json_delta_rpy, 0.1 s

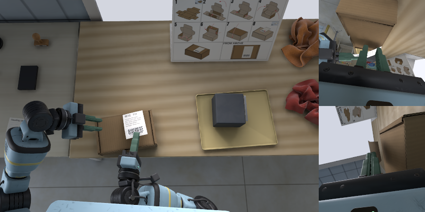R 529 36 136, 96 -14 -23, -24 -6 -97, 0. L 570 171 143, 2 -66 -75, 100 5 -2, 20. Base. Camera 390 -44 1023, 27 0 -96, -1 -100 0

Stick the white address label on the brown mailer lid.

{"right": {"position": {"x": -2.2, "y": 6.0, "z": -1.0}, "rotation": {"roll": -0.2, "pitch": -0.3, "yaw": -1.0}, "grip": 0.01}}
